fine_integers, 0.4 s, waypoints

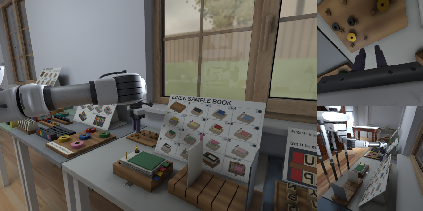R 803 66 74, -1 1 -100, -20 -98 -1, 25. Base. Camera 222 -593 392, 74 64 -21, 65 -76 -1
80331,6624,7408,-31127,3166,100,2462,0,0,0

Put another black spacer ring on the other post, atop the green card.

88538,13471,5012,-31010,-4166,-102,2462,-4,-4,1
